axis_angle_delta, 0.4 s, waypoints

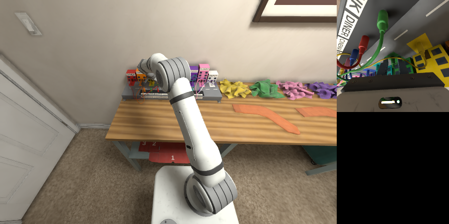R 740 225 61, 44 -36 -82, 64 77 1, 26. Base. Camera 1 152 578, 65 1 -76, 2 -100 0

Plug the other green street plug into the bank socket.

position: -4.7 2.8 6.9; rotation: -0.77 0.63 -0.08 0.1
base: 0.0 0.0 0.0
